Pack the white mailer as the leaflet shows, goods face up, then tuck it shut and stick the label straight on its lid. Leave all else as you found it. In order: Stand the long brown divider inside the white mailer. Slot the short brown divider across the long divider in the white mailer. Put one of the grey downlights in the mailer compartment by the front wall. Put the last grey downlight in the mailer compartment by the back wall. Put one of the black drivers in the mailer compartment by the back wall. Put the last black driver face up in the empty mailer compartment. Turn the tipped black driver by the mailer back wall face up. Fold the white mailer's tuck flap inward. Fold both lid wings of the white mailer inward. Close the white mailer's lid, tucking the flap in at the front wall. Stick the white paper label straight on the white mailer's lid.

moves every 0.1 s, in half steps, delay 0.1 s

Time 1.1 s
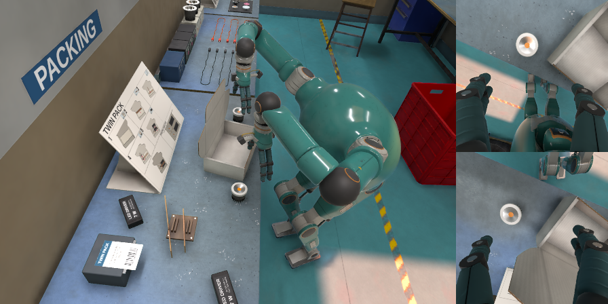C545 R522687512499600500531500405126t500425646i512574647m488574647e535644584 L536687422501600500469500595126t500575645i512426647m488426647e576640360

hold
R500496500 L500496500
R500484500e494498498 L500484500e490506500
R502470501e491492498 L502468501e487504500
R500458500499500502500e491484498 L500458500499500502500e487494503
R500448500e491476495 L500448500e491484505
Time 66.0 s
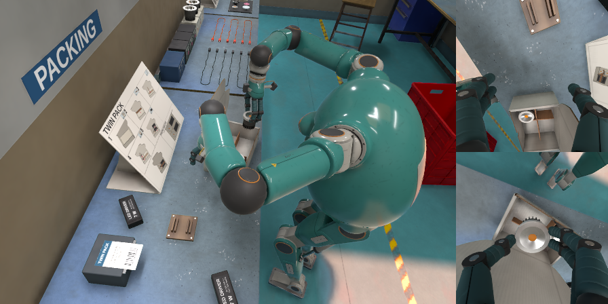C545 R531679479495600495530497405051t500466645i512533646m488533647e572632546 L497688412500600500412500548119t500569645i512433647m488433647e516621339

hold
hold
hold
hold
hold
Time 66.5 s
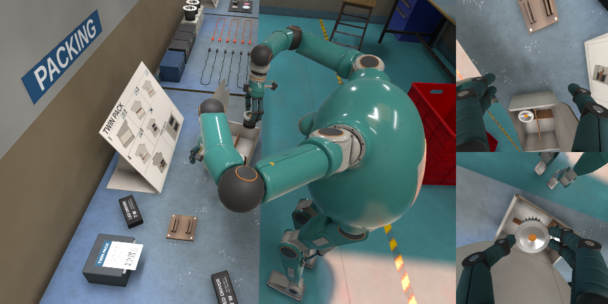C545 R531679480495600495530497405051t500466645i512533646m488533647e573632546 L497688412500600500413500549119t500569645i512433647m488433647e515620340

hold
hold
R483496473
R466492444500498500500
R448494415499496502500
R431500404499496502500
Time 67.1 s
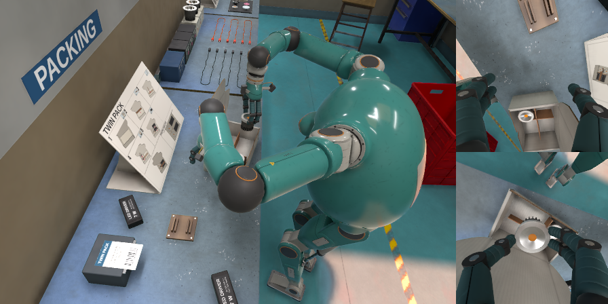C545 R528679474495600495530497405051t500466645i512533646m488533647e568632540 L497688412500600500413500549119t500569645i512433647m488433647e514620340

R419522415499496502500
R413544433497494503500
R423556462
R440552484
R467532499
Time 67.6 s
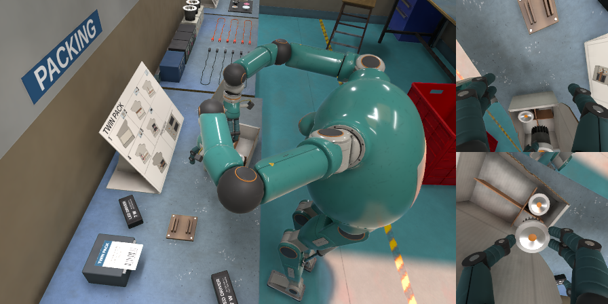C545 R506688455494600494534496406051t500466645i512533646m488533647e556637515 L497688412500600500413500549119t500569645i512433647m488433647e514621340

R489510501499498504500
hold
hold
R492514504
R486528504
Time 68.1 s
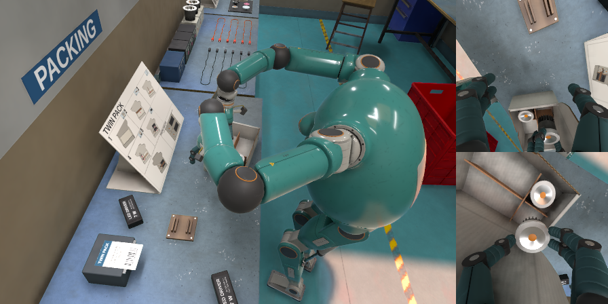C545 R503690454493600494535497407051t500466645i512533646m488533647e556638515 L497688412500600500413500549119t500569645i512433647m488433647e514620339

R489538504e498514496
R496540502e500514500
R500542500498500499500
R502542501
R503538503
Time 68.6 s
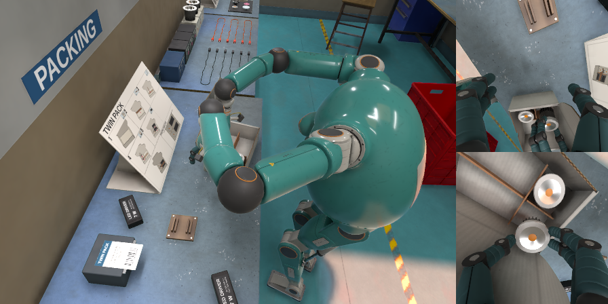C545 R502701455493600493535496407051t500466645i512533646m488533647e556644515 L497688412500600500413500549119t500569645i512433647m488433647e514621339

R503532503
R505528504
R505524504
R503522503
R502516501
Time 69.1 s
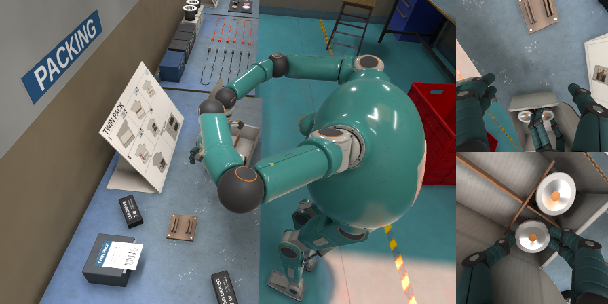C545 R503709456493600493535496407051t500466645i512533646m488533647e557648516 L497688412500600500413500549119t500569645i512433647m488433647e514621339

R502510501
Rt500510498i500492499m500492499
Rt500504500i500497500m500497500
R500502497t500499500i500501500m500501500
Rt500498500i500502500m500502500
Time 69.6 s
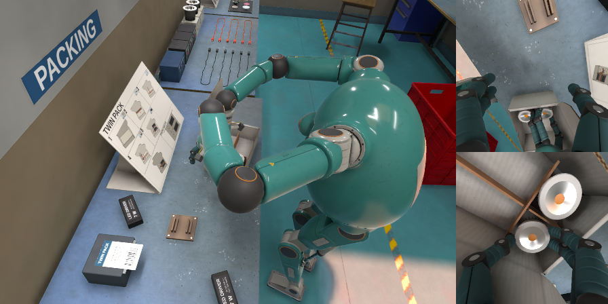C545 R503710456493599493536496407052t500465646i512534647m488533647e557649516 L497688412500600500413500549119t500569645i512433647m488433647e514621339

Rt500497500i500503500m500504500
Ri500503500
Rm500505500
Rt500498500
Rm500506500
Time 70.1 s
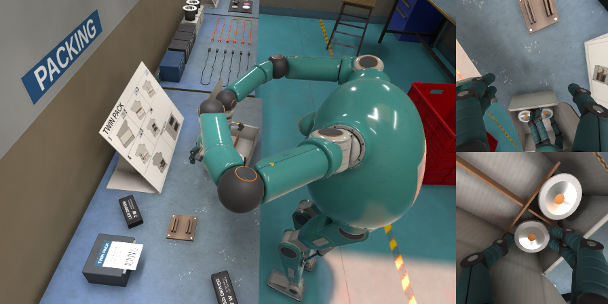C545 R503711456493599493535496407056t500462646i512537647m488534647e557649516 L497688412500600500413500549119t500569645i512433647m488433647e514621339

Rt500498499m500507500
hold
Rm500507500
hold
Rm500506500
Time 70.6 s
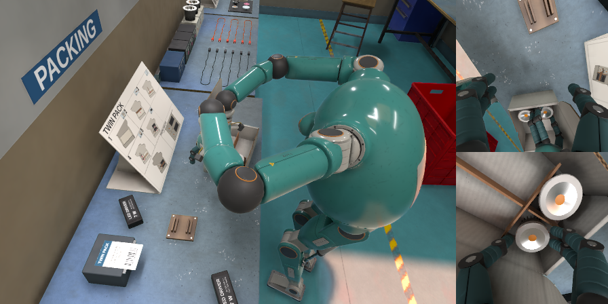C545 R503711456493600493535496407059t500461645i512537647m488537646e557649516 L497688412500600500413500549119t500569645i512433647m488433647e514621339

Rm500506500
R501496498m500506500 L494500498t500503500i500496500m500496500
R503476500m500506500 L471504489500508500500t500506500i500493500m500493500
R507452504t500504501i500496500m500498500 L441510477500514500500
R522438511503502500500t500512501i500488500m500489500 L411514463500520500500m500498500
R541434516501506498500t500512501i500488500m500488500 L392516458500526500500
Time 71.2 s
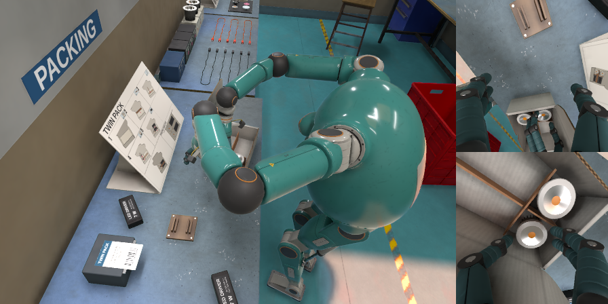C545 R504706456493600493535496407061t500461645i512537647m488541647e557646517 L490689410500600500415500553126t500574645i512426647m488426646e515621339

R555438527503508497500t500511500i500490500m500488500e516462547 L384516456500530500500
R561444540503506497500t500506500m500495500e522464555 L381520456499530502500
R562454551503506497500i500497500m500495500e529472563 L380524460500528503500
R561460558501508496500t500503499i500498499m500498499e535478565 L379528465500528503500
R556468564501508496500t500508498i500494499m500494499 L381532474499528502500
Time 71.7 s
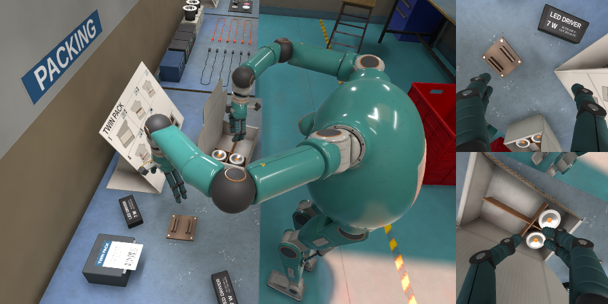C545 R518690465494600495530497405033t500475646i512524647m488527647e562637530 L460694398501600501431500573126t500575645i512426647m488426646e510626344

R552472569501506496500t500501500i500499500m500497500 L383534481499528502500
R548482574501506496500t500498501i500501501 L401536491499524502500
R547484578503508497500t500496501 L422532498500520503500
R546486579503508497500 L455520501
R545490581503506497500i500501500
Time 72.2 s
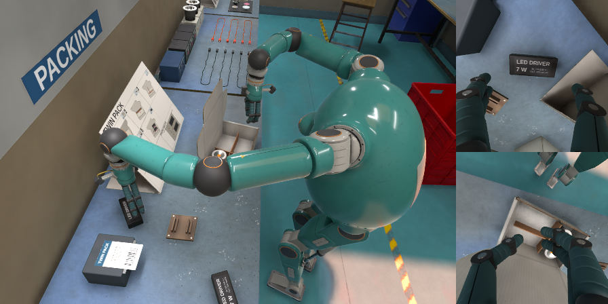C545 R532683483496600496523497403029t500477646i512522647m488523646e575634548 L432703393501600500450500586126t500575645i512426647m488426646e499637362

R543496583503506497500e568490556
R541500583503508497500e572490551 L500500503499500502500
R536504585503508497500e574494548
R536506585503506497500
R536514585503508497500
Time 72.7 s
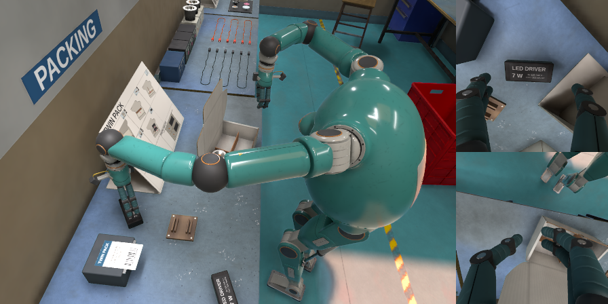C545 R544682506498600498516499401030t500476646i512523647m488523646e594632563 L430703394500600500451500587126t500575645i512426647m488426646e499637365

R536516582501508498500
R532522571501506498500
R525524557501506498500
R514518533
R505508512
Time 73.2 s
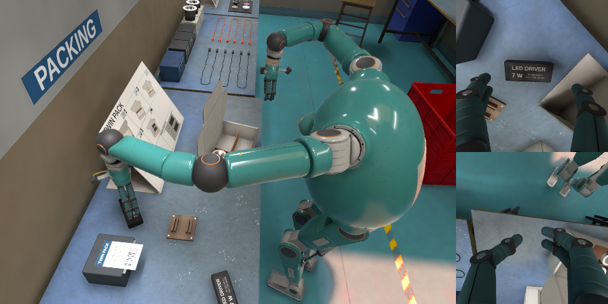C545 R553687526500600499510499401030t500476646i512523647m488523646e613633571 L430704394500600500451500587126t500575645i512426647m488426646e499638365

hold
R500500500501500498500
hold
hold
L501524493
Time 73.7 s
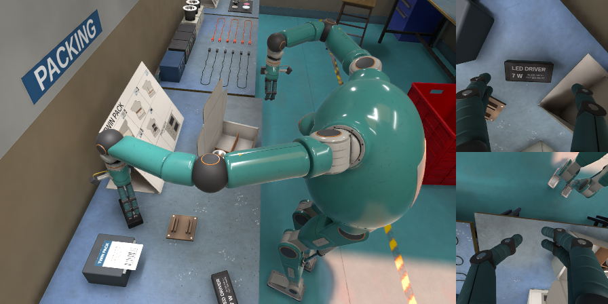C545 R554688527500600500510500400030t500476646i512523647m488523646e614633571 L430704394500600500451500587126t500575645i512426647m488426646e499638365

L500548487
L500556490
L499550494
L500546497500498500500
L501540498
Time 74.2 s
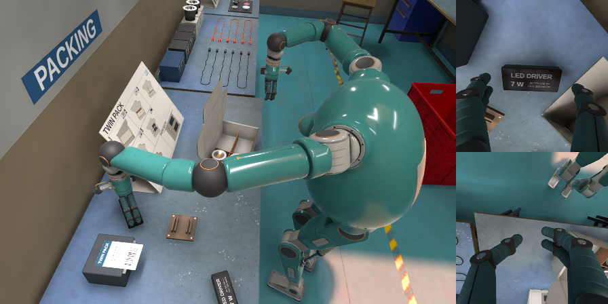C545 R554688527500600500510500400030t500476646i512523647m488523646e614633571 L430715392500600500451500587126t500575645i512426647m488426646e499644365

L500524500
L498508499
hold
Lt500495500i500504500m500505500
Lt500487500i500512500m500512500
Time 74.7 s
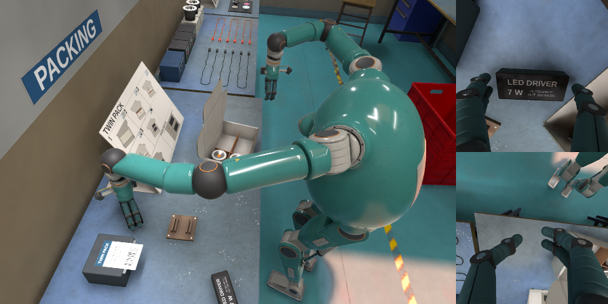C545 R554688527500600500510500400030t500476646i512523647m488523646e614633571 L430720391500600500450500587126t500575645i512426647m488427647e498645366

Lt500488500m500512500
Lt500494500i500503500m500499500
Lt500499502m500500501
Lt500494503i500504502m500507502
Lt500489503i500509503m500511503
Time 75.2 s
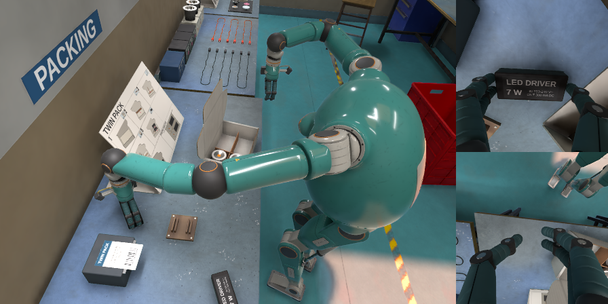C545 R554688527500600500509500400030t500476646i512523647m488523646e614633571 L430720391500600500450500587113t500565646i512434647m488434647e498645366

Lm500509502
Lt500487501i500509501m500510501
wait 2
L503480500m500511502
L510460500500498500500
L528442500502488501500
L551436504500478500500e527446439
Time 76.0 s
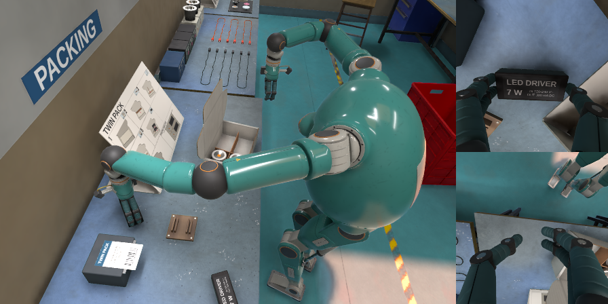C545 R554688527500600500510500400030t500476646i512523647m488523646e614633571 L432714392500600500449500586110t500563646i512436647m488436647e500641361

L568428512500472500500
L576430527501470498500
L577438548503468500500
L571448564502466501500
L563464581500468500500
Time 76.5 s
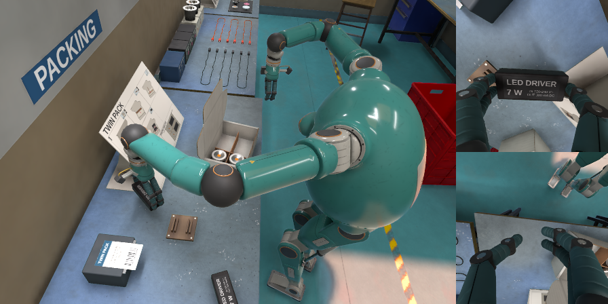C545 R554688527500600500509500400030t500476646i512523647m488523646e614633571 L448698397499600501430499571110t500563646i512436647m488436647e506630349

L555482587501470498500
L543502577501474498500
L529514555501480498500
L515512528501488498500
L505504509
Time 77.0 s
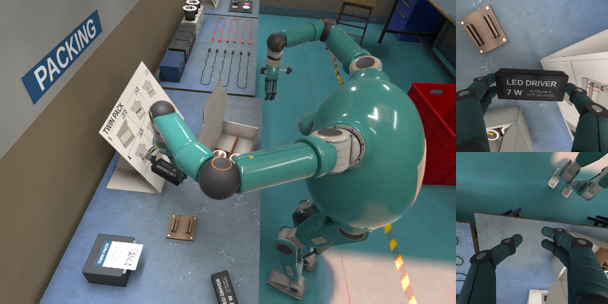C545 R554688527500600500510500400030t500476646i512523647m488523646e614633571 L462695418498600501414498551110t500563646i512436647m488436647e503629354

hold
hold
R500500500 B499499501
B492497508
B479492519
B464486532
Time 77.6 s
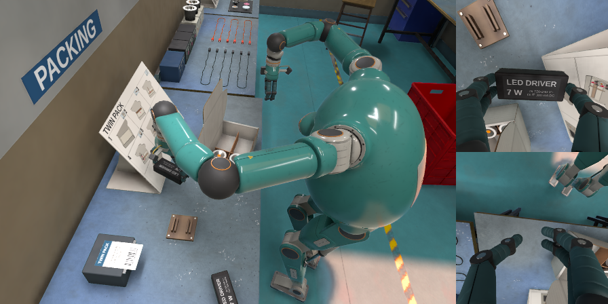C545 R554688527501600500510500401030t500476646i512523647m488523646e614633571 L463695417499600501413498549110t500563646i512436647m488436647e505630353

L510494498 B453481542
B449478546
B451479545
B458482539
B469487529
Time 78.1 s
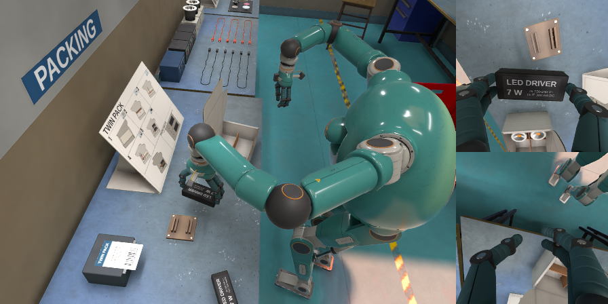C545 R568688513500600500526500404030t500476646i512523647m488523646e620633566 L497695390498600501406498534110t500563646i512436647m488436647e551630333

B484493515
hold
hold
hold
hold
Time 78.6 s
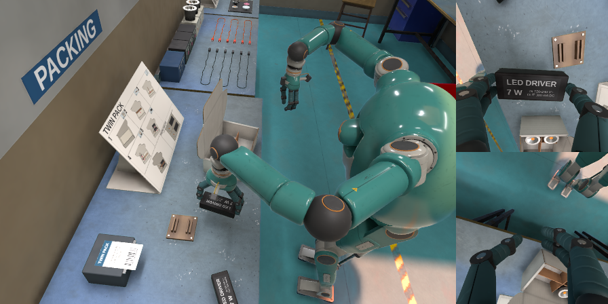C545 R571688510501600500530500405030t500476646i512523647m488523646e621633566 L504696384498600501405498531110t500563646i512436647m488436647e558630331

hold
hold
hold
hold
hold
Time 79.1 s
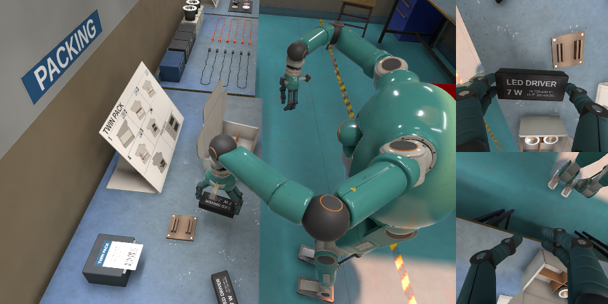C545 R571688510500600500530500405030t500476646i512523647m488523646e621633565 L504695384498600501405498531110t500563646i512436647m488436647e558630331

L502498504500498500500
L506498531500486500500
L510496563502470501500
L519494593502456501500
L524490613502446501500
